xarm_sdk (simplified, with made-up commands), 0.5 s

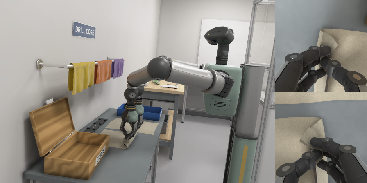R 515 73 63, 0 0 -100, -100 -2 0, 0, tips 0 -8 145, 23 -8 142, 0 8 148, -23 -2 144. L 513 228 61, -1 0 -100, 100 1 -1, 0, tips 0 9 145, 23 7 142, 0 -7 148, -23 4 145. Base. Camera 209 1460 534, 21 -96 -17, -97 -23 7
right.set_servo_cartesian([514.6, 73.3, 62.5, -179.9, 0.0, -88.9])
right.set_gripper_position(0)
right.move_thumb(0.0, -8.0, 144.7)
right.move_index(23.0, -8.0, 141.6)
right.move_middle(0.0, 8.3, 148.0)
right.move_ring(-23.0, -2.5, 144.3)
left.set_servo_cartesian([513.3, 227.7, 61.3, -179.4, 0.1, 90.7])
left.set_gripper_position(0)
left.move_thumb(0.0, 8.6, 144.5)
left.move_index(23.0, 6.8, 142.0)
left.move_middle(0.0, -7.2, 147.8)
left.move_ring(-23.0, 4.3, 144.8)
base.move(0.0, 0.0, 0.0)

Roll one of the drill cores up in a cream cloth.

right.set_servo_cartesian([534.6, 73.3, 62.7, -179.8, -0.1, -89.0])
right.set_gripper_position(2)
right.move_thumb(0.0, 11.5, 134.1)
right.move_index(23.0, -8.3, 141.4)
right.move_middle(0.0, -8.0, 141.1)
right.move_ring(-23.0, -7.7, 141.6)
left.set_servo_cartesian([533.3, 228.1, 61.5, -179.8, 0.0, 90.7])
left.move_thumb(0.0, -10.6, 134.3)
left.move_index(23.0, 7.8, 141.2)
left.move_middle(0.0, 8.4, 141.3)
left.move_ring(-23.0, 10.0, 141.9)
